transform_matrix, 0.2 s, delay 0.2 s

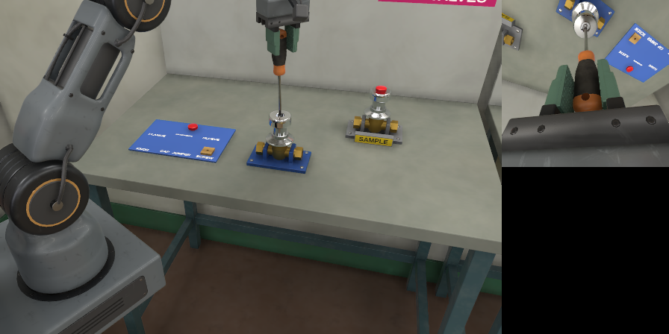R 602 -22 1112, 0 0 -100, -93 37 0, 30. Base. Camera -95 -588 1430, 59 57 -57, 68 -73 -2
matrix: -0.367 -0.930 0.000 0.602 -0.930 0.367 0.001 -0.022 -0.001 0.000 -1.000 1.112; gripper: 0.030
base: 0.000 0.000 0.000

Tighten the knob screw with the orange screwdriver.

matrix: 0.295 -0.955 -0.001 0.603 -0.955 -0.295 0.000 -0.022 -0.001 0.001 -1.000 1.113; gripper: 0.021
